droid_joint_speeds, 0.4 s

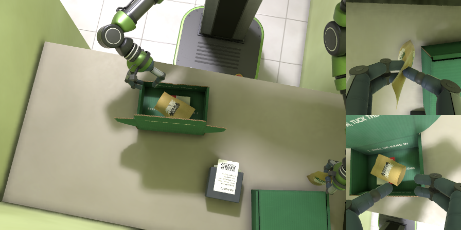R joints 31 -7 100 59 -102 52, 461 -264 154, 45 26 -85, 12 -97 -23, 34, tips 0 -26 129, 12 25 131, -12 25 131. L joints 22 27 53 23 -46 144, 652 417 97, 0 0 -100, 100 -6 0, 0, tips 0 8 131, 12 -5 130, -12 -5 131. Torso joints 767. Base. Camera 767 -112 1383, -18 -4 -98, -19 98 0

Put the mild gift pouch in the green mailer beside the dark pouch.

[0.00, 0.00, 0.00, 0.00, 0.00, 0.00, 0.73, 0.000, 0.000, 0.000, 0.000, 0.000, 0.000, 0.000, 0.000, 0.000, 0.00, -0.08, 0.43, -0.11, -0.33, 0.17, 1.00, 0.000, 0.000, 0.000, 0.000, 0.000, 0.000, 0.000, 0.000, 0.000, 0.000, 0.000, 0.000, 0.000]
